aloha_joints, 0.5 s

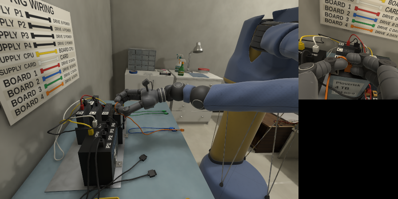R joints 82 9 117 122 -16 -41 5, 284 -989 977, -1 -96 -26, -99 -3 15, 1, tips 0 -13 157, 15 5 158, -15 15 160. Torso joints 684. Base. Camera 787 -902 1231, -91 9 -41, 7 100 7
[1.424, 0.160, 2.046, 2.125, -0.274, -0.720, 0.096, 0.00, 0.000, -0.013, 0.157, 0.015, 0.005, 0.158, -0.015, 0.015, 0.160, 0.684, 0.000, 0.000, 0.000]

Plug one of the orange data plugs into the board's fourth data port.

[1.416, 0.161, 2.053, 2.119, -0.283, -0.717, 0.108, 0.00, 0.000, -0.004, 0.152, 0.015, 0.001, 0.156, -0.015, 0.005, 0.156, 0.684, 0.000, 0.000, 0.000]
